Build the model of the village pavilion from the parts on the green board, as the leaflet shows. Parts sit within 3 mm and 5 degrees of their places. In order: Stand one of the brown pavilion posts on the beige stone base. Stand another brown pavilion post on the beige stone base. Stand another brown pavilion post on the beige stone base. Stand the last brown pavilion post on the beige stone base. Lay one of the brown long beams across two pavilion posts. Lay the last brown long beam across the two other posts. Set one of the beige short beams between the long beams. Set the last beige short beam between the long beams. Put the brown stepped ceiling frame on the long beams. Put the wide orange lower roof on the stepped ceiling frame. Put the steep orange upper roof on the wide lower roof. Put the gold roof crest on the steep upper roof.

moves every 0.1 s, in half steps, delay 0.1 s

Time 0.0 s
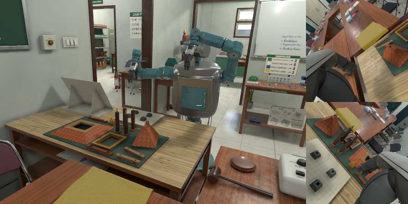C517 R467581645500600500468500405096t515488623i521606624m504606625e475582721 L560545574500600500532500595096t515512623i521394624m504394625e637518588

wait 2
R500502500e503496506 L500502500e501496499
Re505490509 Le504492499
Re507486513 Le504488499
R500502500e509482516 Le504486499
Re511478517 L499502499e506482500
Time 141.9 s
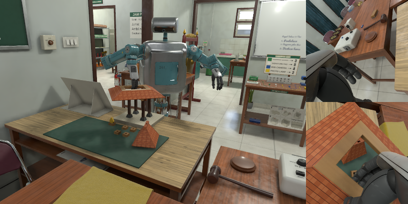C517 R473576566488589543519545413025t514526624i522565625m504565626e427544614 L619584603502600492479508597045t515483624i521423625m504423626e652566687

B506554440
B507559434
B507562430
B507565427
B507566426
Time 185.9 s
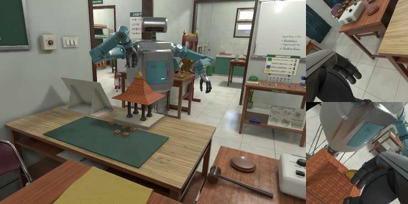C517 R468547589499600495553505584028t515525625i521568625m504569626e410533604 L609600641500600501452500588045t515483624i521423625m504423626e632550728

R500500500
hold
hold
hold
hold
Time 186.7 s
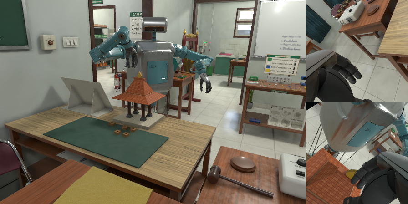C517 R468547589499600495553505584028t515525625i521568625m504569626e410533604 L609600641500600501452500588045t515483624i521423625m504423626e632550728

done
